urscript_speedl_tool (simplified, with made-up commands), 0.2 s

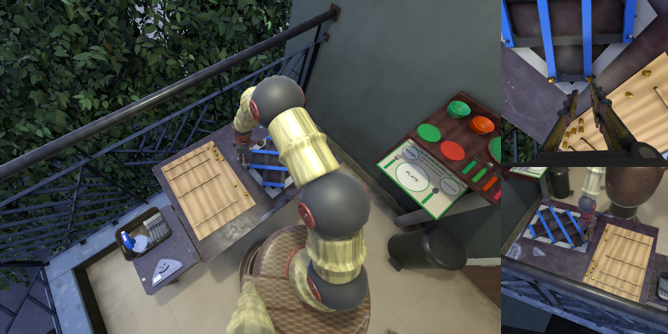R -30 968 510, 0 100 1, -9 1 -100, 26. Base. Camera 1682, 0 90 43, 100 0 0

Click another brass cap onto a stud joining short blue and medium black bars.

speedl(in_tool([-0.064, 0.217, 0.001, 0.00, 0.00, 0.00]), a=5)
rq_move(205)
set_base([0.000, 0.000, 0.00])
